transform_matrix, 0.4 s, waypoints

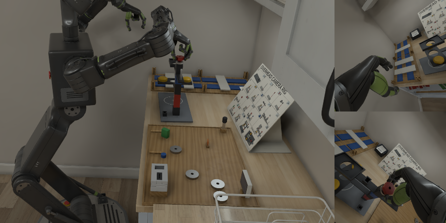R 505 9 1192, 0 -3 -100, 100 -7 1, 34, tips 12 22 124, 24 71 125, 6 70 125, -10 41 57, -22 41 52. L 372 378 1247, 17 2 -99, -98 -8 -17, 60, tips 15 -10 124, 24 -84 126, 6 -85 126, -10 -40 66, -21 -39 59. Base. Camera 5 -1378 1667, 28 84 -46, 96 -28 5
right matrix: 0.069 0.998 0.004 0.505 0.997 -0.068 -0.032 0.009 -0.032 0.006 -0.999 1.192; gripper: 0.034; thumb: 0.012 0.022 0.124; index: 0.024 0.071 0.125; middle: 0.006 0.070 0.125; ring: -0.010 0.041 0.057; little: -0.022 0.041 0.052
left matrix: 0.081 -0.982 0.171 0.372 -0.997 -0.078 0.019 0.378 -0.005 -0.172 -0.985 1.247; gripper: 0.060; thumb: 0.015 -0.010 0.124; index: 0.024 -0.084 0.126; middle: 0.006 -0.085 0.126; ring: -0.010 -0.040 0.066; little: -0.021 -0.039 0.059
base: 0.000 0.000 0.000

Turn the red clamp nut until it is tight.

right matrix: 0.464 0.886 0.014 0.505 0.885 -0.464 -0.036 0.012 -0.025 0.029 -0.999 1.192; gripper: 0.020; thumb: 0.020 0.039 0.120; index: 0.023 0.063 0.124; middle: 0.006 0.064 0.122; ring: -0.010 0.043 0.056; little: -0.021 0.041 0.051
left matrix: 0.082 -0.982 0.169 0.372 -0.997 -0.080 0.020 0.379 -0.006 -0.170 -0.985 1.247; index: 0.024 -0.085 0.126
